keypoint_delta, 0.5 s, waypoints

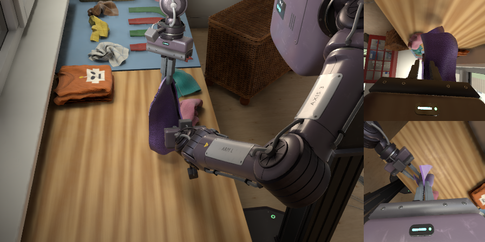R -24 615 895, -7 98 -16, -90 1 44, 3. L 19 772 868, -12 50 86, -99 0 -13, 26. Base. Camera 1717, 2 65 76, 100 -3 0

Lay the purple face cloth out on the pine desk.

R500500500496500502504500498 L500500499525499504474499497 B500500500
